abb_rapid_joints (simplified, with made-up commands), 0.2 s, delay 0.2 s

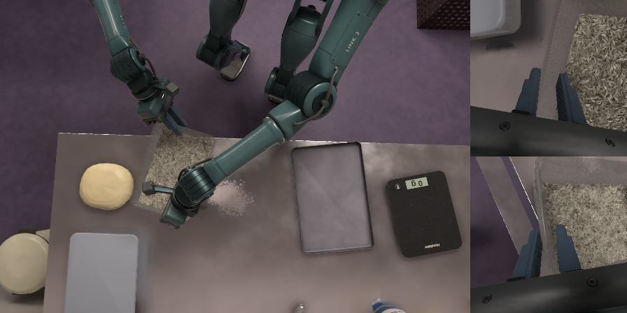R joints 39 31 -51 99 -117 59 -63, 497 -32 49, 28 63 -72, 87 15 47, 19. L joints 63 2 -52 40 -135 55 -57, 709 42 47, 51 -27 -82, -86 -15 -48, 21. Torso joints 383. Camera 585 186 977, -9 -6 -99, -45 89 -1
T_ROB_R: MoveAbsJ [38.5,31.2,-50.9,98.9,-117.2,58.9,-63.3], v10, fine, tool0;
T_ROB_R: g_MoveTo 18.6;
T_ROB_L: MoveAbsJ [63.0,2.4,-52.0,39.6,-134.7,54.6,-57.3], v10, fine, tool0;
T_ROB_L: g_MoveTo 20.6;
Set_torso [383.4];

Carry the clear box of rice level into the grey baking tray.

T_ROB_R: g_MoveTo 10.6;
T_ROB_L: MoveAbsJ [62.5,2.8,-52.2,40.7,-135.4,53.7,-56.8], v30, fine, tool0;
T_ROB_L: g_MoveTo 16.2;
